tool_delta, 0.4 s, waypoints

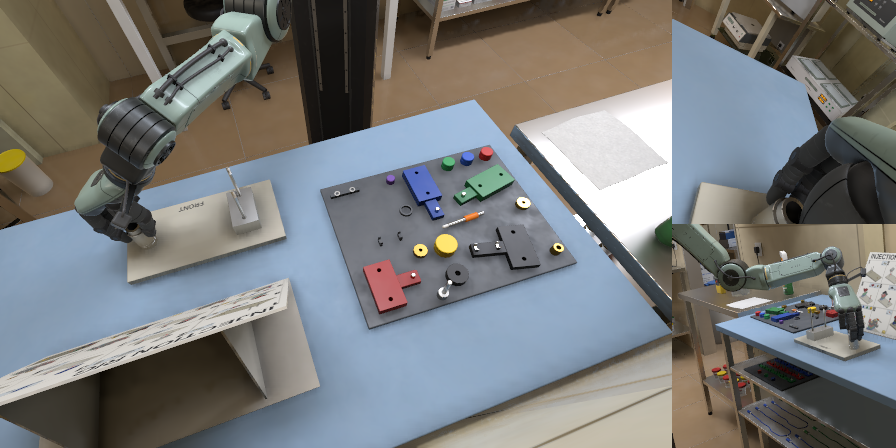R -389 538 329, 0 100 -1, -99 0 13, 22, tips 14 35 148, 31 73 150, 7 79 150, -13 52 68. Base. Camera 600, -4 85 53, 100 4 0

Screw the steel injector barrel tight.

R497499500500499498503t499498500i500501500m501502500r500500500
